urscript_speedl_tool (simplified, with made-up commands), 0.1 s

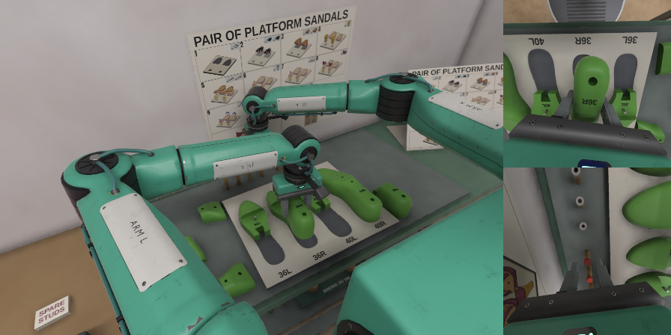R -11 520 700, 0 100 0, 48 0 -88, 32. L 76 518 452, 0 100 0, -97 0 -23, 48. Base. Camera 614, -5 62 78, 100 8 0

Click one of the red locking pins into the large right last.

right: speedl(in_tool([0.000, 0.000, 0.000, 0.00, 0.00, 0.00]), a=5)
right: rq_move(181)
left: speedl(in_tool([-0.002, -0.018, 0.023, -0.01, -0.01, -0.24]), a=5)
left: rq_move(166)
set_base([0.000, 0.000, 0.00])
